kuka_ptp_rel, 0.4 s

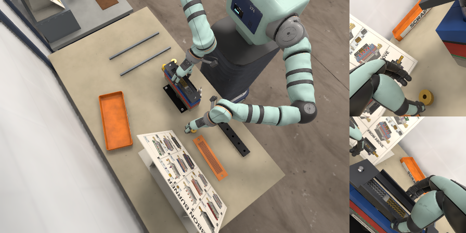R joints 125 20 -99 86 -123 78 -108, 513 115 161, 0 0 -100, 100 6 0, 47, tips 12 10 104, 17 69 105, 3 69 105. L joints 56 75 -50 103 81 -64 52, 563 308 58, -1 0 -100, -98 20 1, 44, tips 13 -11 105, 17 -68 105, 3 -68 105. Torso joints 222. Base. Camera 782 453 940, -18 -26 -95, -85 52 2

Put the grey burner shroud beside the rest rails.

R: PTP_REL {A1 2.24, A2 3.17, A3 0.92, A4 1.56, A5 2.19, A6 1.09, A7 -2.62}
R: GRIP(32.2)
L: PTP_REL {A1 9.64, A2 2.45, A3 0.65, A4 5.21, A5 7.73, A6 -13.45, A7 13.10}
